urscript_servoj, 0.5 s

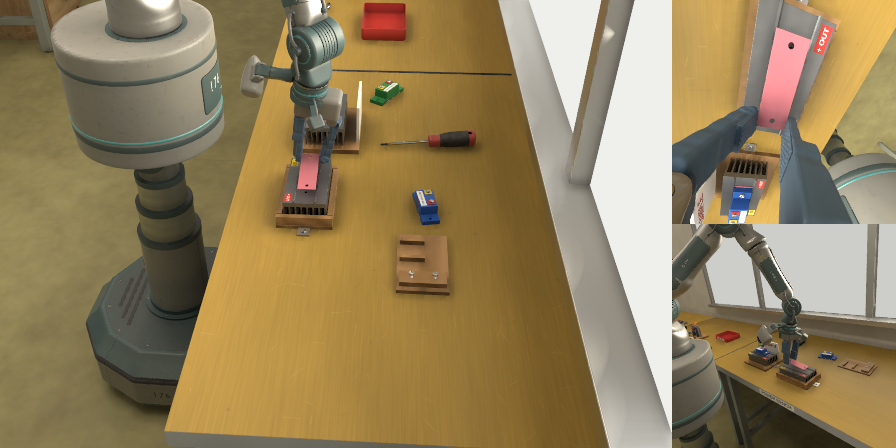R joints 37 44 112 2 35 -129, 396 -270 863, -14 13 -98, -99 -2 14, 33. Torso joints 243. Base. Camera 580 -1503 1666, -8 78 -62, 100 9 -1
servoj([0.6455, 0.7650, 1.9552, 0.0328, 0.6117, -2.2524])
rq_move(161)
set_torso([0.243])
set_base([0.000, 0.000, 0.0000])

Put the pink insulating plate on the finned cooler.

servoj([0.6455, 0.7835, 1.9482, 0.0344, 0.6083, -2.2361])
rq_move(175)
set_base([0.000, 0.000, 0.0001])
